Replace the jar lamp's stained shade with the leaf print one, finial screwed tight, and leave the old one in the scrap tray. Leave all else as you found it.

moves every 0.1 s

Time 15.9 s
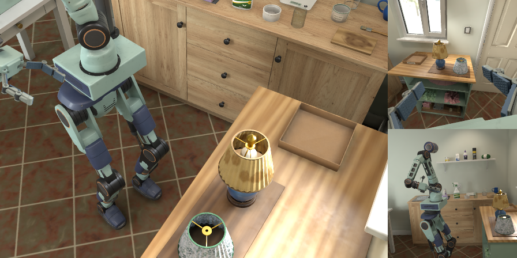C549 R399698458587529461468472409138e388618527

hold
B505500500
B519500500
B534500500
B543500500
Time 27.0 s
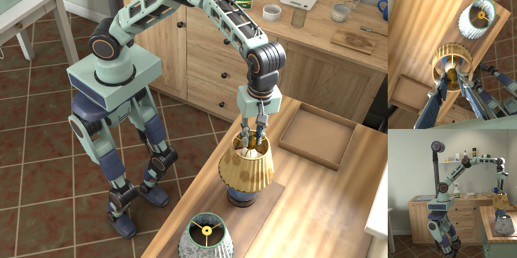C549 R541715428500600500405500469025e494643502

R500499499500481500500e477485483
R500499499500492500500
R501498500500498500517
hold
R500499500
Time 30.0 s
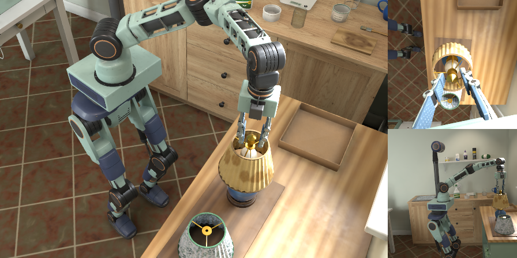C549 R541715428500600500594500465042e509662508

R500500500500553499500
R500500500500554499500
R500501500500553500500e500500499
R500500500500553500500
R500499500500553499500
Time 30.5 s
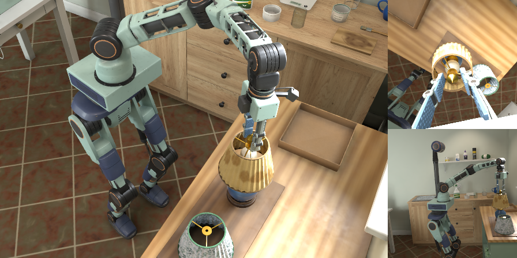C549 R541715428499600500521500402042e510664507

R500500500500554499500e499499500
R500500500500554500500
R500500500500554500500
R500500500500553500500
R500500500500548500500
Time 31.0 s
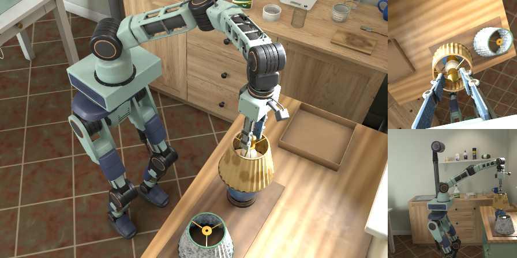C549 R542715428500600501428500431042e511666507

R499500500500539500500
R500501500500523500500e503507500
R500500500500508500500
R501500500500501500500
R500500500
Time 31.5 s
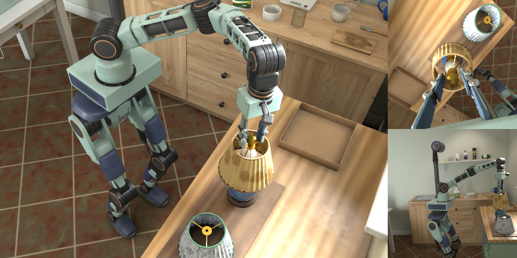C549 R541715428500600501407500463042e512668507

R500500500500499500460
R500500500500500500460
R500500500500500500460
hold
hold
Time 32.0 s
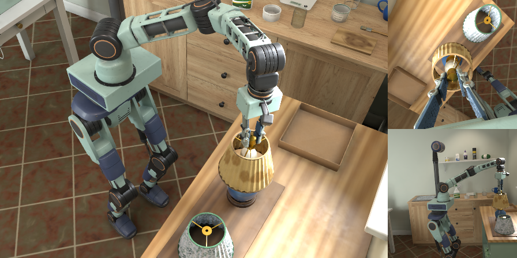C549 R541715428500600500407500462025e512668507

hold
R500500500500496500500
R500500500500478500500e495489501
R500500500500457500500
R501500500500448500500
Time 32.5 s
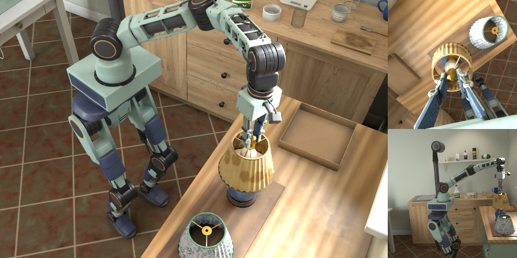C549 R541715428500600500425500434025e511665507

R501500500500447500500
R500500500500447500500
R500500500500447500500
R501500500500447501500
R501500500500446501500
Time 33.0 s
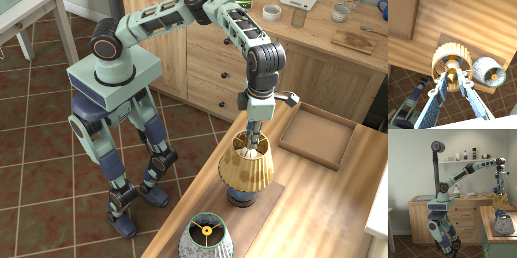C549 R541715428500600500516500401025e508660507

R501499500500446500500
R500500500500447500500
R501499500500446500500
R501499500500446500500
R500499500500446500500
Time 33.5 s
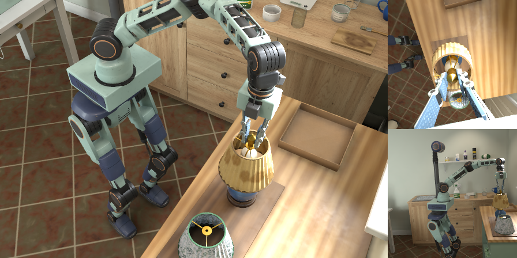C549 R541715428500600499593500463025e505655507

R500500500500447500500
R500499500500446501500
R501499500500446501500
R500499500500447501500
R500499500500446501500
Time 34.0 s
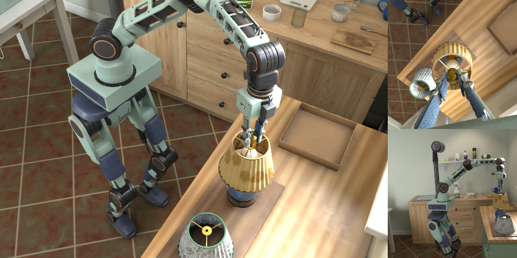C549 R541715428501600500581500559025e501649506

R500499499500446501500
R500499499499446501500
R500499500499446500500
R500499500499446500500
R501499500499446500500e499499501
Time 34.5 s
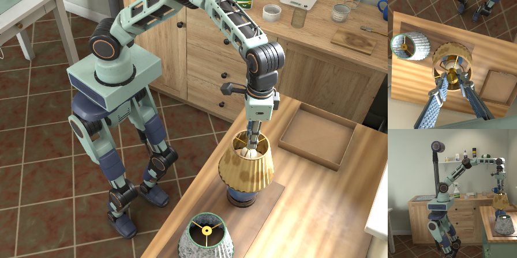C549 R541715428500600501492499600025e496645503

R501499500499447500500
R501499500499447500500e503502502
R500499499499446500500
R501499500499446500500e501500502
R500499500499446500500
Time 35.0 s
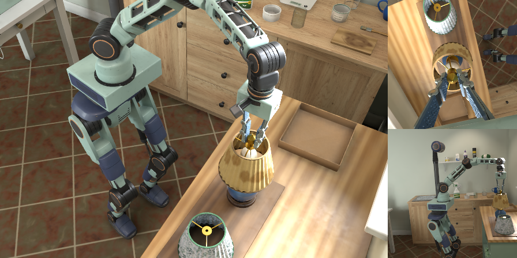C549 R541715428500600501411500546025e497646503

R501499500499447500500
R500499499500449500500
R500499499500461500500
R500499500500475500500e492494496
R500500500500481500500e487490492
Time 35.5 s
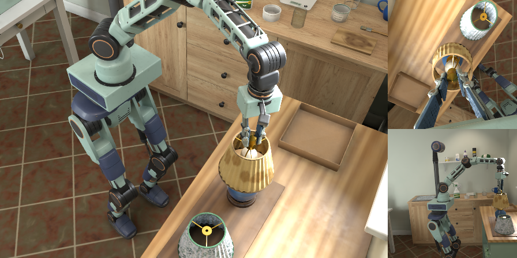C549 R541715428500600501405500468025e494643501

R500500499500483500500e479485485
R500499499500489500500e482488487
R501499499500496500517
R501499500
hold
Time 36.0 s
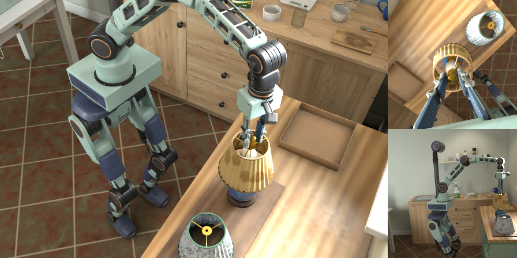C549 R542714428500600500412500453035e488639497

hold
R499501500500503500500
R499501500500520500500e510507509
R500501500500541500500e523516517
R501500501500551500500e527521519
